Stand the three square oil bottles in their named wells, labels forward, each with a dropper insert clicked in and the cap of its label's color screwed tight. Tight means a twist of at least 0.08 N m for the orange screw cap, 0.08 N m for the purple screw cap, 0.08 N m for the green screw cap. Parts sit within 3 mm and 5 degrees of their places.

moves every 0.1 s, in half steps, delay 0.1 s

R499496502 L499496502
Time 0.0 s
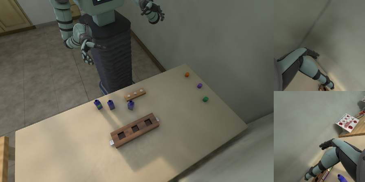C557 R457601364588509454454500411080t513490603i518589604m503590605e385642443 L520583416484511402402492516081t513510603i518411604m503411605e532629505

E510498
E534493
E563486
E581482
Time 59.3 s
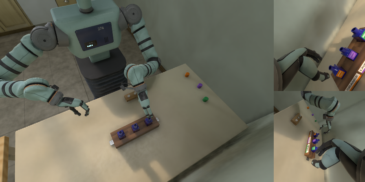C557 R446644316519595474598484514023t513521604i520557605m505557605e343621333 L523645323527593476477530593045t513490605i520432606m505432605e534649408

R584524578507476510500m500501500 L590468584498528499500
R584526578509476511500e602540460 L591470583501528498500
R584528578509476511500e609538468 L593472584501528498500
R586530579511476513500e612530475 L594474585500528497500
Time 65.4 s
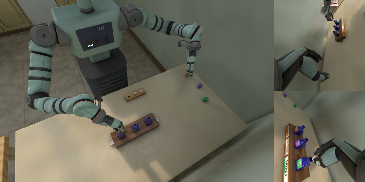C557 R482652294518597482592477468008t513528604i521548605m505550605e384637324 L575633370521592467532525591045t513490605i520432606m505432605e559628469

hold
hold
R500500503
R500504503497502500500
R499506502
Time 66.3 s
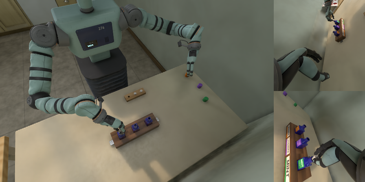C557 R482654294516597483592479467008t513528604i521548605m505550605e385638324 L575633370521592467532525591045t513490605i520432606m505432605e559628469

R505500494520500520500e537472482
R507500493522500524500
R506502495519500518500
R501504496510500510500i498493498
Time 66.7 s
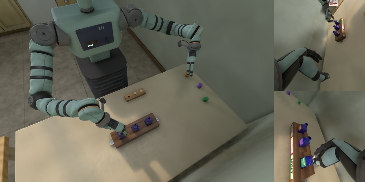C557 R483655293501600498594498465008t513528604i521548605m505550605e393631321 L575633370521592467532525591045t513490605i520432606m505432605e558628469

R497502500
R496500502
hold
hold
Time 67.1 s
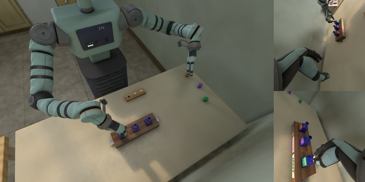C557 R483656293500600500594500466008t513528604i520548606m505550605e393631321 L575633370521592467532525591045t513490605i520432606m505432605e558628469

hold
R497506500t502516494i498491496m500493497
R497514500t503517494i498490496m500492497
R497518500t503518493m500492496
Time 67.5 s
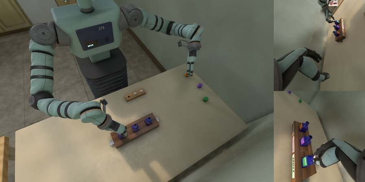C557 R483657293500600499594500466007t513528604i520547605m505549604e393632321 L575633370521592467532525591045t513490605i520432606m505432605e558628469

R497522500m500492497
hold
R497520498
hold
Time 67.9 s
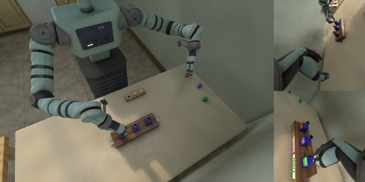C557 R484658293500600499594499466006t514528604i520546605m504548603e393632321 L575633370521592467532525591045t513490605i520432606m505432605e559628468

hold
R496520499
R496522499
R496524499
R496526499
hold
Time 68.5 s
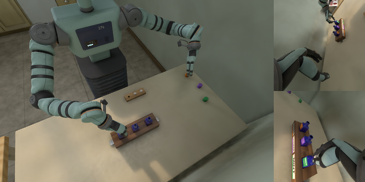C557 R484658293501600499594499466006t514527604i520546605m504547602e393632321 L574633370521592467532525591045t513490605i520432606m505432605e559628468

hold
R494510498t500518494i498494497m500495499
R494496498t500517495m500496500
R497496498t500516495i499494498
Rt500514496
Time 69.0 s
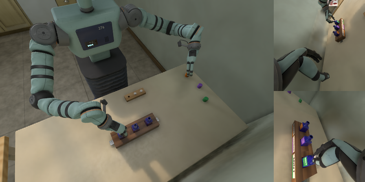C557 R483657293500600499594500466007t514528604i520547605m504549604e393631321 L575633370521592467532525591045t513490605i520432606m505432605e559628468

R496498502
Rt500513496i498494498
Rt500510497i498496498m500495498
Rt500503499i499498499m500498499
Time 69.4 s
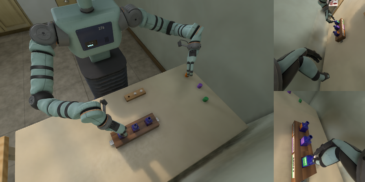C557 R483657293500600499594500466007t514528605i520547605m504549604e393631321 L575633370521592467532525591045t513490605i520432606m505432605e559628469

Rt500499500i501500500m500501500
Rt500499500i501501500
Rt500499500i500502500m500502500
Rt500498500i500503500m500503500
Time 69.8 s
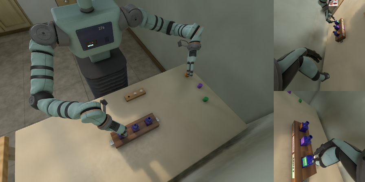C557 R483657293500600499594500465010t514526605i521548605m504550604e393631321 L575633370521592467532525591045t513490605i520432606m505432605e559628469

Rt500495499i500508500m500507500
Rt500494500i500510500m500508501
Rt499496500i499507500m501505501
hold
